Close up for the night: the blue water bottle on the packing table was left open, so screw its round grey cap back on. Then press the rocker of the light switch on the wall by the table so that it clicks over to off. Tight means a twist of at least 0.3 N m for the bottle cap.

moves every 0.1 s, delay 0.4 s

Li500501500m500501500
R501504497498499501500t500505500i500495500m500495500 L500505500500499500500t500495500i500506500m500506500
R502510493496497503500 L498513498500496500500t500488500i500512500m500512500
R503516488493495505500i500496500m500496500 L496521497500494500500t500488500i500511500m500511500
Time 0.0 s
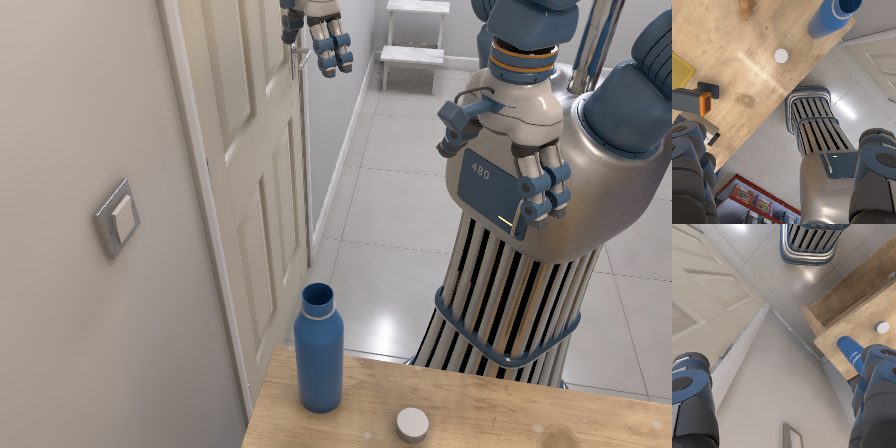C541 R491586461500600500558500418115t500428616i515570617m485570617e540513519 L545584374500600500443500582115t500572616i515429617m485429617e612515411

R504522484491494506500t500504499i500496499m500496499 L495528496500492500500t500490499i500511499m500511499
R504527480489493507500t500503501i500498501m500498501 L494535495500490500500t500490499i500511499m500511499
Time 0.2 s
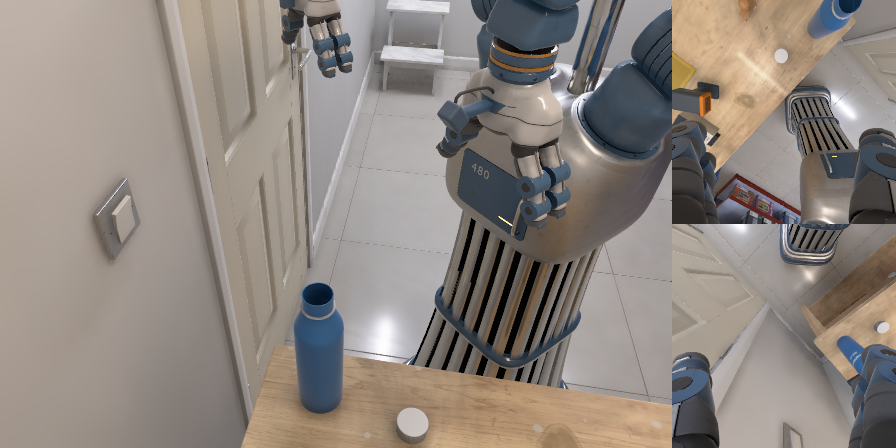C541 R491587461499600499558499419115t500429616i515569618m485569618e540513519 L545585374500600500442500582115t500571616i515431618m485431618e611515411

R505530477487492508500t500513503i500490502m500490502 L493539494500489500500t500489500i500511500m500511500
R506531476487491509500t500504501i500498501m500498501 L493541494500489500500t500497500i500502500m500502500
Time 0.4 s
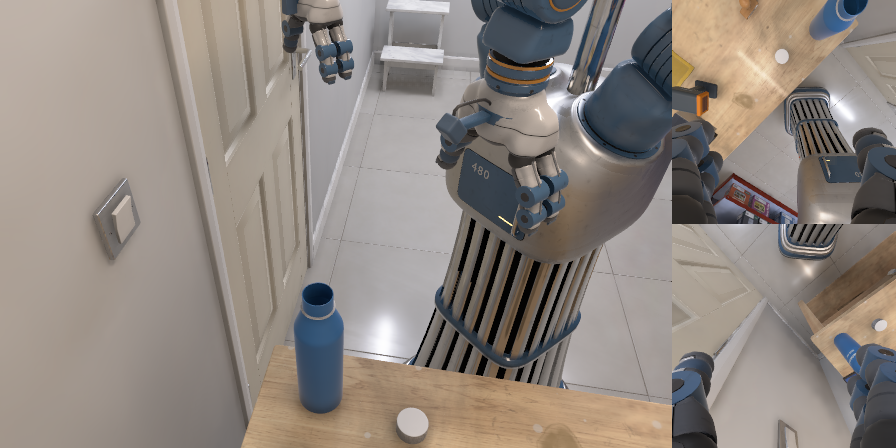C541 R492590458496600494561497421110t500433616i515565618m485565618e540512519 L544590373500600500438500579100t500563617i515440618m485440618e610516410

R506532477487491509500t500511501i500491501m500491501 L493541494499489501500t500487500i500510500m500510500
R505532477486491509500t500495498i500504498m500504498 L493541494499489501500t500496500i500503500m500503500
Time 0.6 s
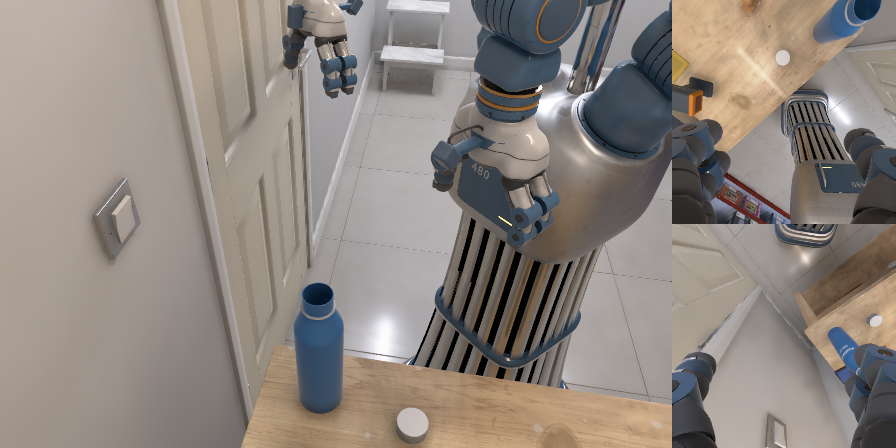C541 R493596454492599485565494425106t500435616i515563618m485563618e540513519 L543598372500600500432500574089t500557616i515445617m485445617e606518408

R505532476486491509500t500503500i500498500m500498500 L493541495500489500500t500492500i500507500m500507500
R506533476486491509500t500493498i500505498m500505498 L493541494500489500500t500501500i500500499m500500499
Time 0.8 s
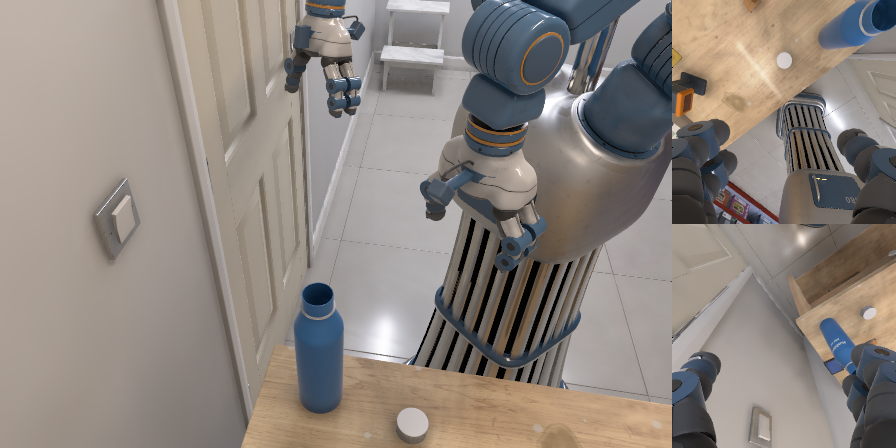C541 R494603449486596475571492430096t500441618i515560619m485560619e539513519 L541607371501600501426500568080t500552616i515450617m485450617e602522406

R506533476487491509500 L493541494500489500500i500499500m500499500
R506533476487491509500 L493540494500488500500
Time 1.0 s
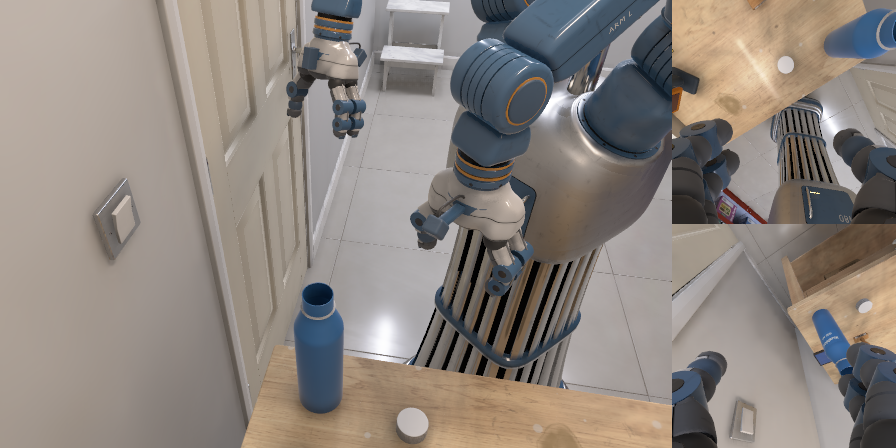C541 R495611443482592464576490436092t500443618i515558619m485558619e537515517 L540616369500600500421500561071t500547616i515453617m485453617e598526404

R506532475486491509500 L494541495500488501500i500499500m500499500
R505532476486491509500i500501500m500501500 L494541495499489501500
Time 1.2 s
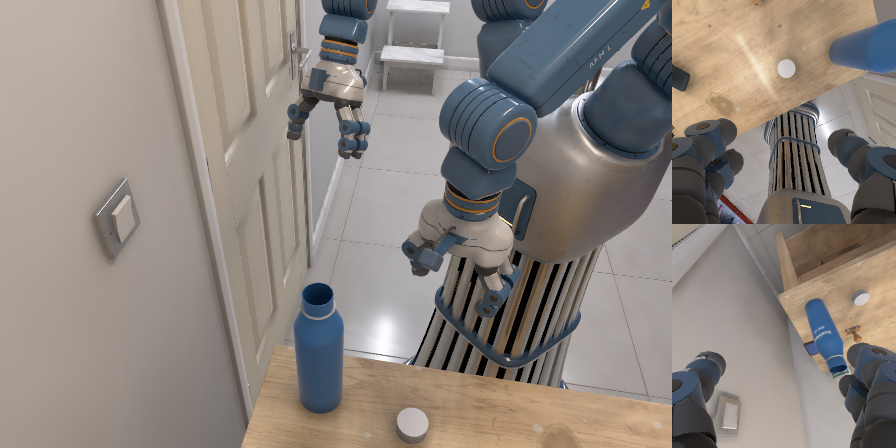C541 R497618438479586453581488443095t500441617i515559618m485559618e534517513 L538626368500600500416500554068t500546616i515455617m485455617e593530403

R503532476487492509500 L495541495499489500500e485528492
R502532475487492509500e481538470 L495541496500489500500
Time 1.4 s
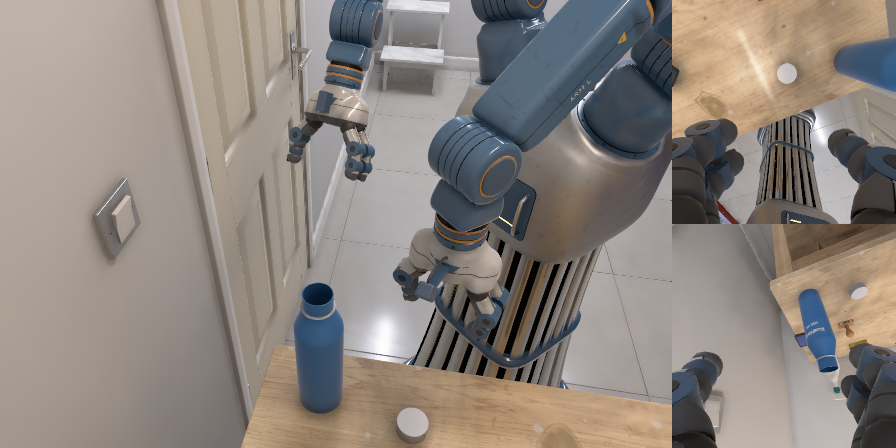C541 R498625433478579444586488450102t500437616i515562617m485562617e533521505 L536635367501600501411500546071t500547616i515454617m485454617e589536401

R502531474486491509500 L495542497500489501500
R502530473486491509500 L496542497499489500500
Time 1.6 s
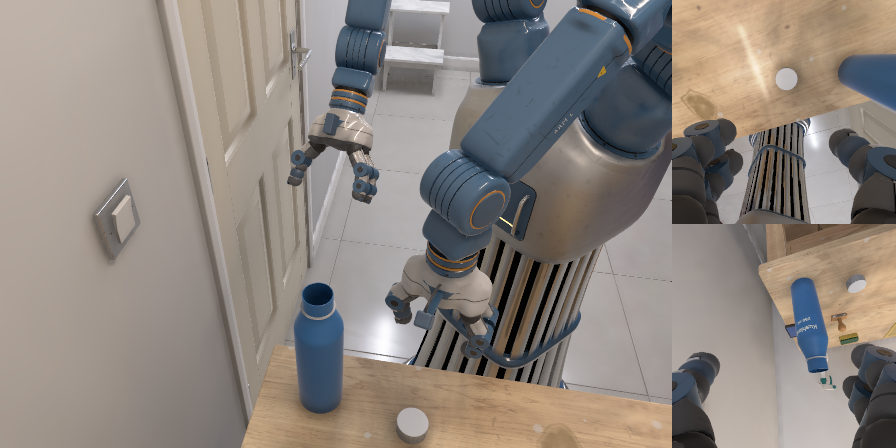C541 R499633427477571434590489457103t500437616i515562617m485562617e530526496 L535644365500600500407500538072t500548616i515454617m485454617e585542400

R501530473487491509500 L496541498499488500500
R500527474488492508500 L498538498500489500500
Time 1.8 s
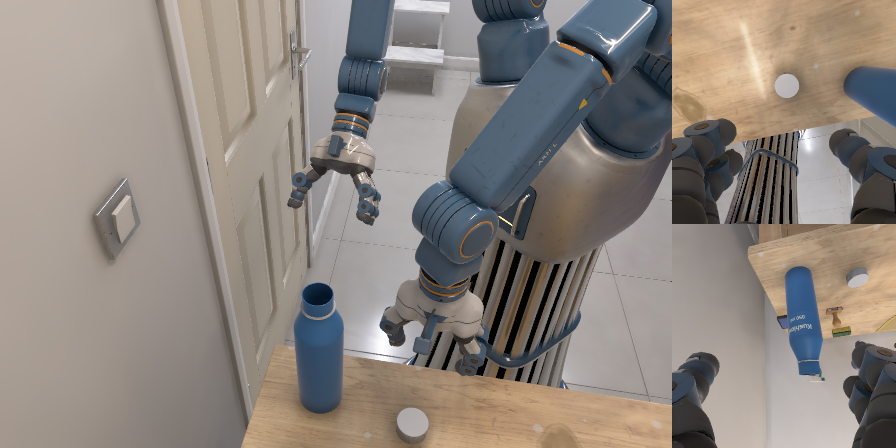C541 R500640421477563426593491464104t500436616i515563617m485563617e526534489 L534654364500600500404500529072t500548616i515454617m485454617e582549397

R500522476490494507500 L499533498500491501500
R499516480493496505500 L500525499500493501500
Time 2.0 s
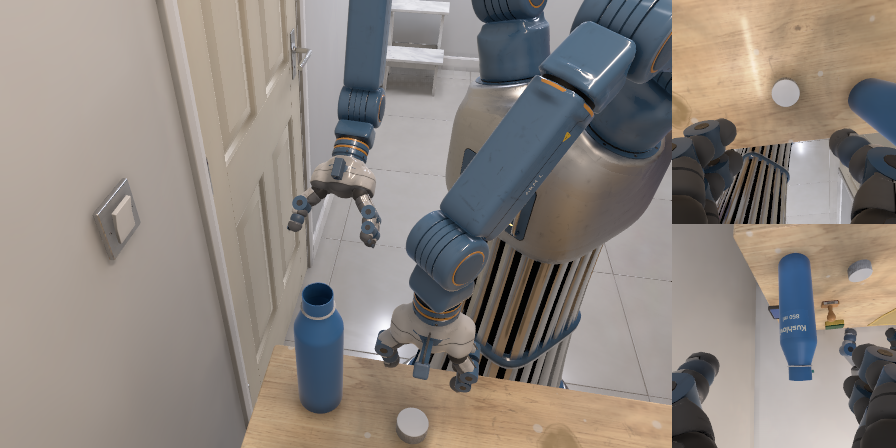C541 R500647415479553418596494471104t500436616i515563617m485563617e522545484 L533663363500600500402500521072t500548616i515454617m485454617e579556397

R498512483 L500518501500495500500
R498507489 L501511501
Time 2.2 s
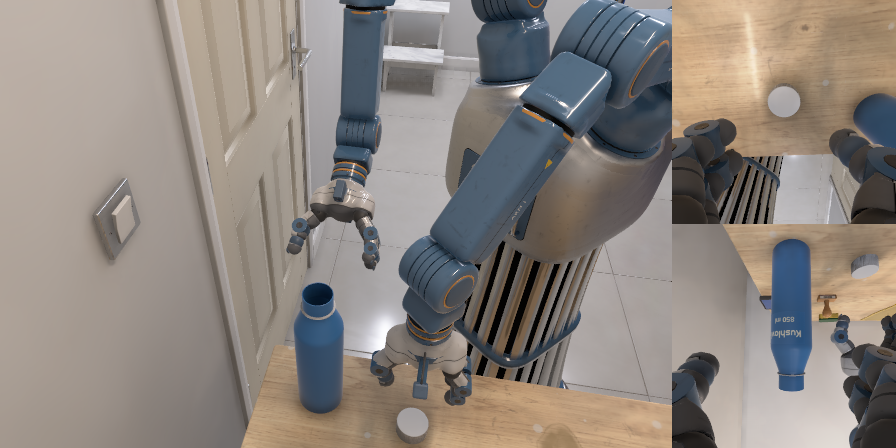C541 R500653409481544412598497478104t500436616i515563617m485563617e519555480 L532672363501600500401501512072t500548616i515454617m485454617e576564396

L501504500499499500500
R501500500
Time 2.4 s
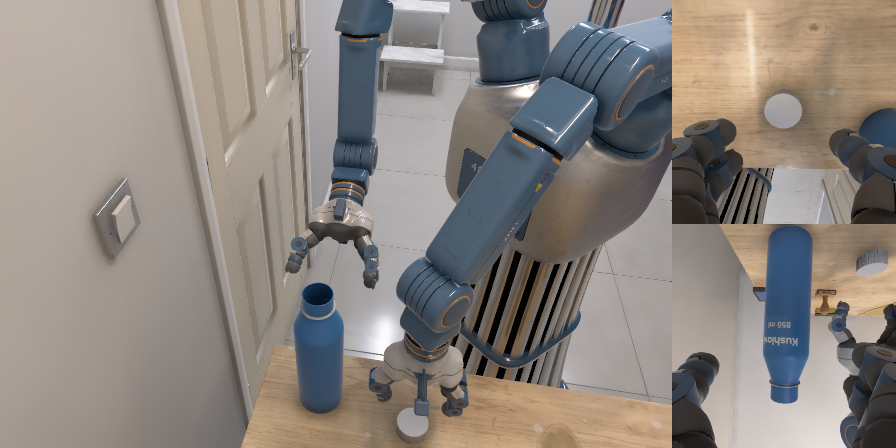C541 R500657405483538409598500481104t500436616i515563617m485563617e518563477 L532678363500600500400500506072t500548616i515454617m485454617e575569396

hold
hold
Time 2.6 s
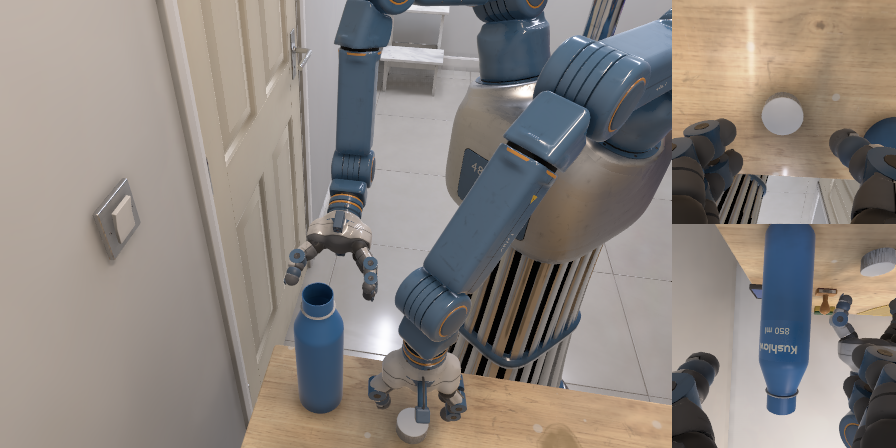C541 R500659402483537409598500482104t500436616i515563617m485563617e519565476 L532681363500600500400500504072t500548616i515454617m485454617e574571396

hold
R499502494 L500503500t500497499i500504500m500504500
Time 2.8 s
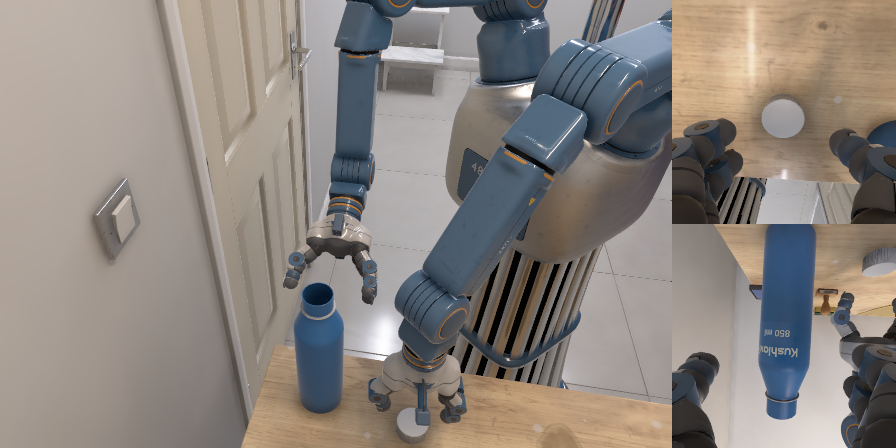C541 R500659402483538409598500482104t500436616i515563617m485563617e519565476 L532681363500600500400500504072t500548616i515454617m485454617e574571396

R498505488 L501508500t500496499i500505500m500505500
R497508483 L501512500t500495500i500505500m500505500
R496510478t500503500i500497500m500497500 L500515500t500495500i500505500m500505500
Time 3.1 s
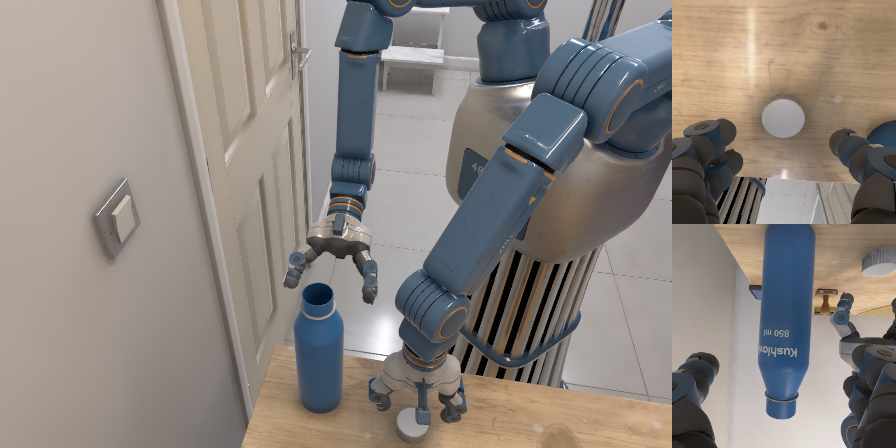C541 R500659402483538409598500482104t500436616i515563617m485563617e519565476 L532681363500600500400500504072t500548616i515454617m485454617e574571396

R496511474t500509500i500492500m500492500 L500518500t500497500i500502500m500502500
R495512473t500512500i500488500m500488500 L501519500t500494499i500505499m500505499
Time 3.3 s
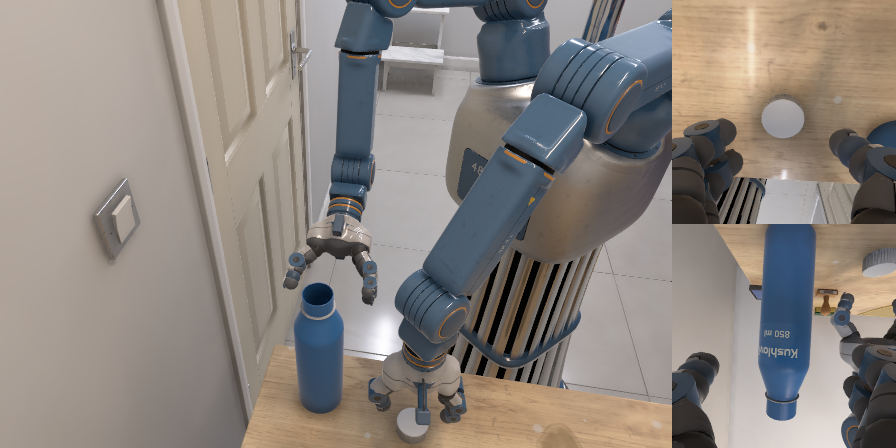C541 R499660400483538409598500482104t500436616i515563617m485563617e519567474 L532682363500600500400500504069t500547616i515455617m485455617e574573396

R495511475t500512500i500488500m500488500 L501517500t500498500i500502500m500502500
R496508479t500512500i500488500m500488500 L500514500t500494500i500505500m500505500
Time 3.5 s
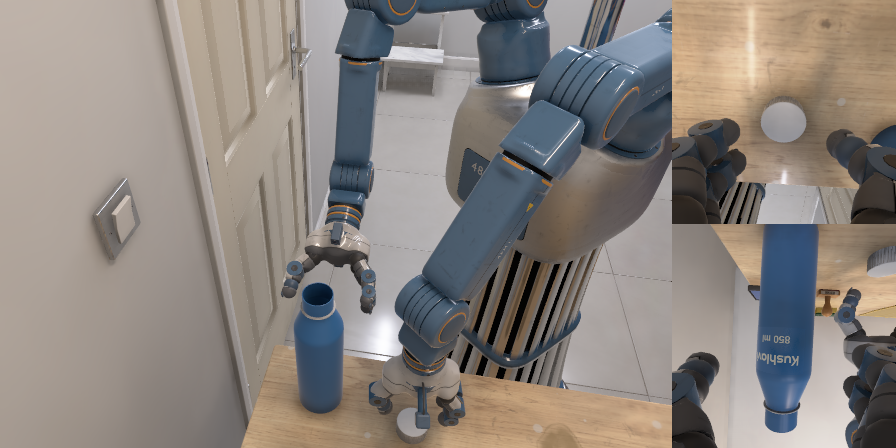C541 R498662396483538409598500482104t500436616i515563617m485563617e520571472 L532685363500600500400500504064t500544616i515458617m485458617e574576396

R498505485t500512500i500488500m500488500 L500510500t500487497i500511498m500511498
R499504490t500511500i500488500m500488500 L501507500t500496500i500504500m500504500
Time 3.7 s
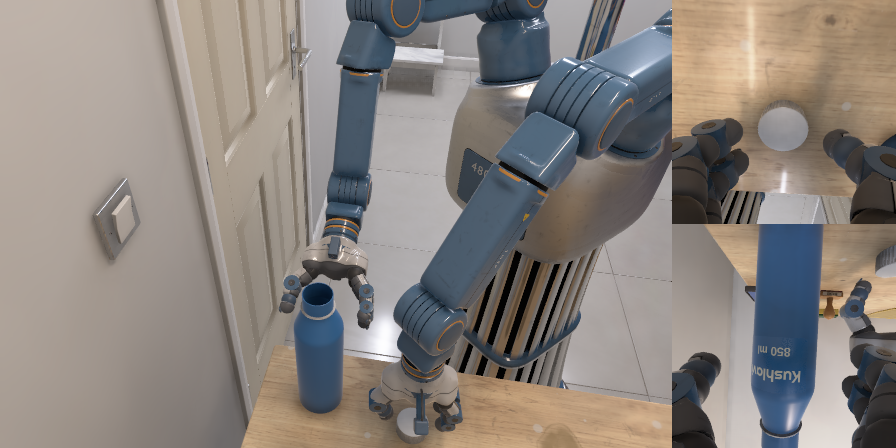C541 R498664389483538409598500482095t500441616i515558617m485558617e521576470 L532690363500600500400500504060t500542616i515459617m485459617e573580396

R499502495t500506500i500495500m500495500 Lt500496501i500507501m500507501
Rt500515497i500489498m501488498 Lt500503501i500503501m500498501
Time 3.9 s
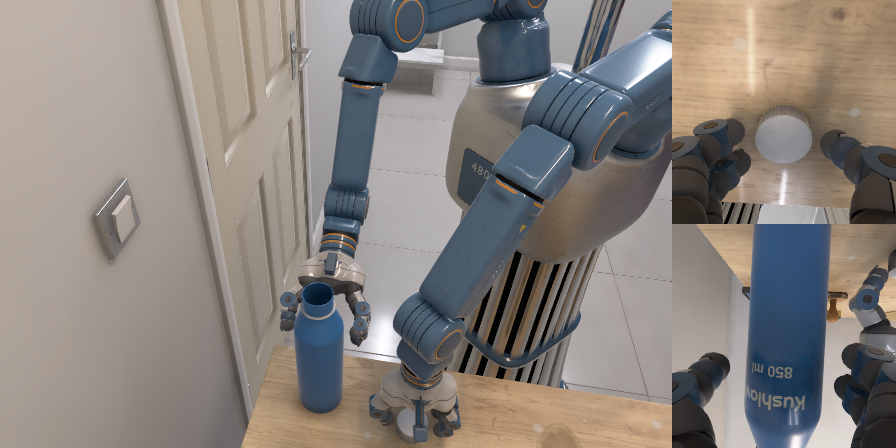C541 R496667384483538409598500482080t500448616i515551617m485551617e523580468 L532694362500600500400500504056t500540615i515461617m485461617e573583396

Rt500524493i501482496m501481496 Lt500502501i500504501
Rt500525492i501480496m501479496 Lt500499500i500501500m500502500
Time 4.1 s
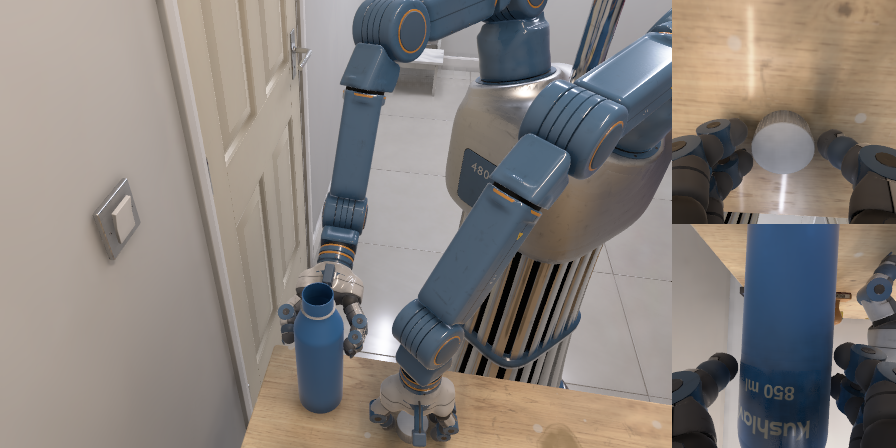C541 R496668381483538409598500482068t500454616i515545617m485546617e524582467 L532696362500600500400500504045t500534615i515466616m485466616e573585396

Rt500527491i501478495m501477495 Lt500488496i500508497m500510497
Rm501476494 Lt500479491i500515494m500518494
